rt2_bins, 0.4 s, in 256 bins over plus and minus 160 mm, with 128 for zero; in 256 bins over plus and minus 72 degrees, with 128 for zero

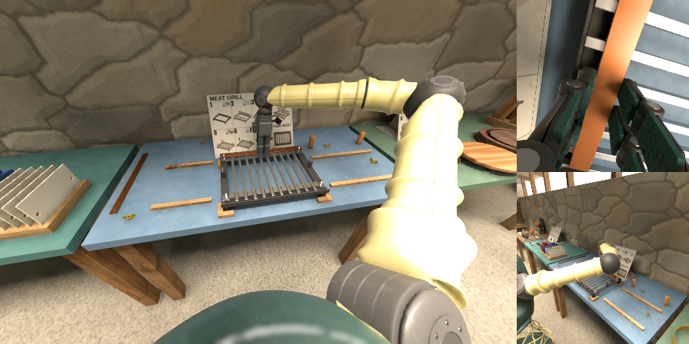R 693 -412 82, 1 2 -100, -94 35 0, 25. Base. Head -31 41. Camera 123 -45 522, 65 -39 -65, -52 -86 0

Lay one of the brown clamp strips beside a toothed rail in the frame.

0 128 128 127 128 128 128 175 128 128 128 128 128
